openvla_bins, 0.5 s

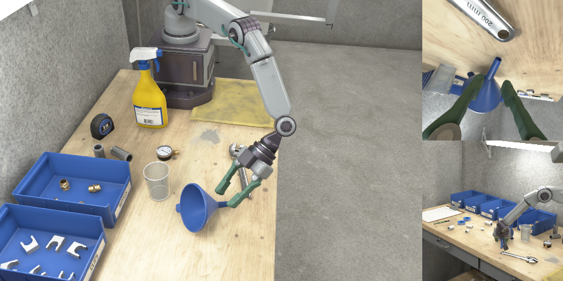R 41 134 858, -62 78 11, 55 53 -65, 34. Camera 714, 0 -76 -65

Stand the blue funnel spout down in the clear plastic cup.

119 102 109 137 195 125 113
